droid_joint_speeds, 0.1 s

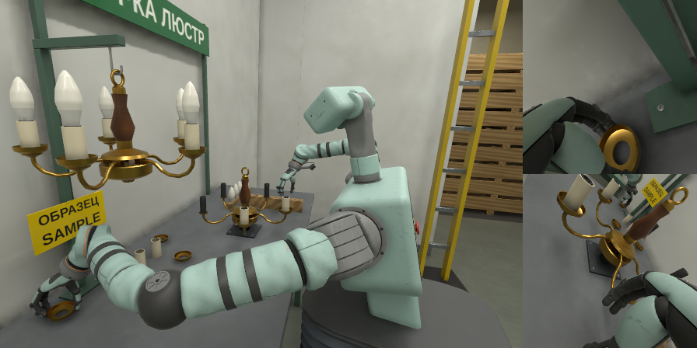R joints 75 110 -72 97 161 -70 -50, 462 -439 121, 0 0 -100, 50 87 0, 46, tips 13 10 105, 20 68 105, 5 68 106. L joints 70 54 -42 60 64 -86 85, 707 412 18, 0 0 -100, -77 -64 0, 50, tips 13 -8 105, 20 -71 105, 5 -71 105. Torso joints 154. Base. Camera 38 679 498, 44 -87 -24, -89 -45 2

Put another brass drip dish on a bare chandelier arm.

[0.00, 0.00, 0.00, 0.00, 0.00, 0.00, 0.00, 0.43, 0.000, 0.000, 0.000, 0.000, 0.000, 0.000, 0.000, 0.000, 0.000, 0.06, 0.03, 0.04, 0.06, 0.08, -0.19, 0.08, 0.56, 0.000, 0.000, 0.000, 0.000, 0.000, 0.000, 0.000, 0.000, 0.000, 0.000, 0.000, 0.000, 0.00]
